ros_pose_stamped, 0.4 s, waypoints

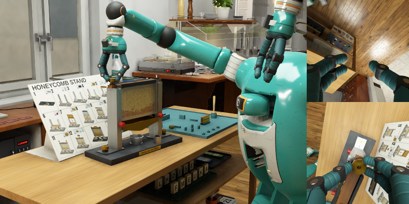R 554 -277 294, 10 10 -99, 73 -68 1, 18, tips 0 -18 145, 12 17 146, -12 18 146. L 376 324 365, 26 -10 -96, 44 90 3, 38, tips 0 28 146, 12 -27 146, -12 -27 147. Base. Camera 1004 1061 480, -41 -89 -19, -91 41 0
right_pose: {position: {x: 0.5543, y: -0.2767, z: 0.2936}, orientation: {x: -0.914, y: -0.399, z: -0.066, w: 0.026}}
right_gripper: {position: 0.0177}
right_thumb: {thumb_x: 0.0000, thumb_y: -0.0175, thumb_z: 0.1447}
right_index: {index_x: 0.0115, index_y: 0.0169, index_z: 0.1459}
right_middle: {middle_x: -0.0115, middle_y: 0.0176, middle_z: 0.1462}
left_pose: {position: {x: 0.3765, y: 0.3239, z: 0.3647}, orientation: {x: 0.226, y: 0.964, z: -0.018, w: 0.137}}
left_gripper: {position: 0.0379}
left_thumb: {thumb_x: 0.0000, thumb_y: 0.0283, thumb_z: 0.1457}
left_index: {index_x: 0.0115, index_y: -0.0268, index_z: 0.1465}
left_middle: {middle_x: -0.0115, middle_y: -0.0266, middle_z: 0.1467}
base: {forward: 0.0000, left: 0.0000, turn_left: 0.000}

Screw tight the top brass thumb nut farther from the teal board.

right_pose: {position: {x: 0.5553, y: -0.2766, z: 0.2937}, orientation: {x: -0.996, y: 0.052, z: -0.046, w: 0.054}}
right_gripper: {position: 0.0029}
right_thumb: {thumb_x: 0.0000, thumb_y: -0.0115, thumb_z: 0.1427}
right_index: {index_x: 0.0115, index_y: 0.0134, index_z: 0.1450}
right_middle: {middle_x: -0.0115, middle_y: 0.0126, middle_z: 0.1452}
left_pose: {position: {x: 0.3763, y: 0.3239, z: 0.3647}, orientation: {x: 0.226, y: 0.964, z: -0.018, w: 0.137}}
left_gripper: {position: 0.0380}
left_thumb: {thumb_x: 0.0000, thumb_y: 0.0284, thumb_z: 0.1457}
left_index: {index_x: 0.0115, index_y: -0.0269, index_z: 0.1464}
left_middle: {middle_x: -0.0115, middle_y: -0.0266, middle_z: 0.1469}
